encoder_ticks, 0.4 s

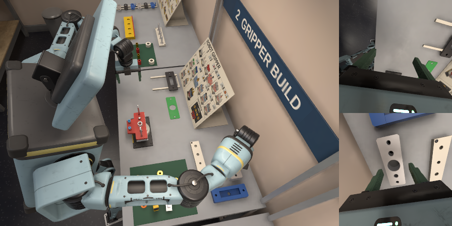R joints 105 28 -90 50 -93 85 -55, 650 -291 60, -1 -1 -100, -98 22 0, 70. L joints 124 71 -103 133 -88 86 -43, 358 304 129, 0 0 -100, 97 -25 0, 102. Torso joints 449. Base. Camera 204 -510 971, 26 51 -82, 91 -41 3
3248,2362,1023,2620,992,3014,1426,70,3460,2859,876,3560,1047,3030,1555,102,449,0,0,2048

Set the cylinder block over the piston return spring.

3244,2349,1025,2584,991,3006,1430,70,3460,2859,875,3559,1047,3029,1555,102,449,0,0,2048
